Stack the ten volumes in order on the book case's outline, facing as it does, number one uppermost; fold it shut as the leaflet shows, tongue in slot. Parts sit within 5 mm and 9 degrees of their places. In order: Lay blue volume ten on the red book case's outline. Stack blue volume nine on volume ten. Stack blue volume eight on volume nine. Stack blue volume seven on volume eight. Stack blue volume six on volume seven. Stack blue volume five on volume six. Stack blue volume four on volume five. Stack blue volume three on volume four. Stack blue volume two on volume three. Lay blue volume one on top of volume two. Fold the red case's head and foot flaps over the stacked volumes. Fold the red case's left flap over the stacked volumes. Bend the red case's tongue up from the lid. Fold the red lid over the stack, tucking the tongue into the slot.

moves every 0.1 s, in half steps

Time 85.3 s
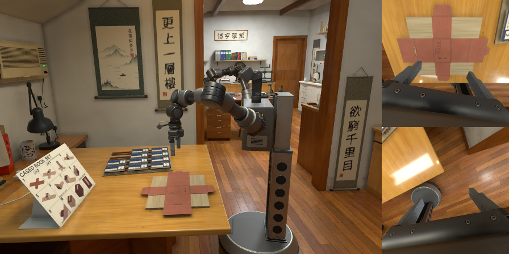C514 R536594782500600500519500598110e600516783 L479617576500600500519500598110e526535538

hold
B500500496
B500500487
B500500473
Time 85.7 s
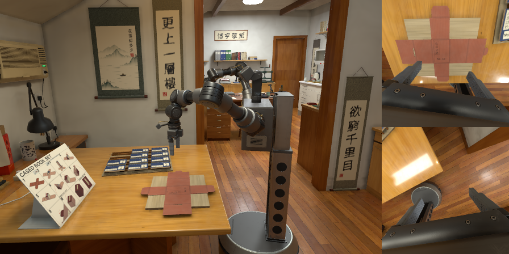C514 R540594784500600500522500598110e602516783 L477617579500600500522500598110e525535539

R502500504 B500500459
L500498504 B500500448
L500498504 B500500439
R502500501 B500500432
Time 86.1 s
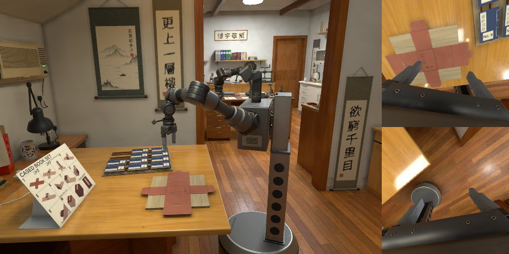C514 R563594795500600500537500593110e622516784 L467616603500600500537500593110e509535554

R503500499 L501500503 B500500428
R503500499 B500500424
B500500424
B500500427
